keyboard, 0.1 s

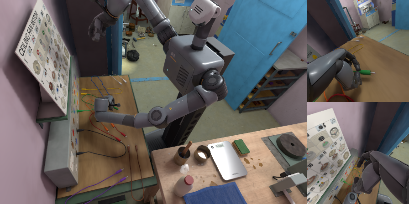R -207 416 710, -34 85 -40, -38 26 89, 18, tips 18 22 108, 26 71 109, 6 44 75, -13 40 67. L -136 914 740, 21 97 13, 18 9 -98, 0, tips 16 -34 107, 24 -49 109, 6 -44 68, -13 -40 60. Base. Camera 951, 12 74 66, 99 -16 0

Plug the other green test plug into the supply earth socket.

L> r3 k1 e1
